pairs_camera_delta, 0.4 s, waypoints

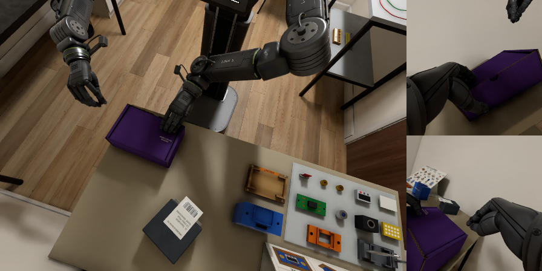R -292 -98 553, 32 77 56, 12 55 -83, 0, tips 10 40 102, 20 40 105, 2 44 106, -10 42 102, -23 44 92. L -116 -49 646, -47 64 61, 26 -56 79, 62, tips 12 -2 104, 18 -77 105, 4 -76 105, -11 -77 102, -23 -78 91. Base. Camera 653, 10 -39 -92

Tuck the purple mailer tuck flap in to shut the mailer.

R: position x=+0 y=+0 z=+0 rotation rx=+0.1 ry=+0.1 rz=+0.0 grip=+1 thumb thumb_x=+0 thumb_y=-1 thumb_z=-1 index index_x=+1 index_y=+1 index_z=+0 middle middle_x=+0 middle_y=-1 middle_z=+0 ring ring_x=+0 ring_y=+0 ring_z=+0 little little_x=+0 little_y=+0 little_z=+0 | L: position x=+10 y=+6 z=+2 rotation rx=+0.6 ry=+0.1 rz=-0.2 grip=-3 thumb thumb_x=+0 thumb_y=+0 thumb_z=+1 index index_x=+0 index_y=+0 index_z=+0 middle middle_x=-2 middle_y=+6 middle_z=+0 ring ring_x=+0 ring_y=+0 ring_z=+0 little little_x=+0 little_y=+0 little_z=+0 | base forward=+0 left=+0 turn_left=+0.0
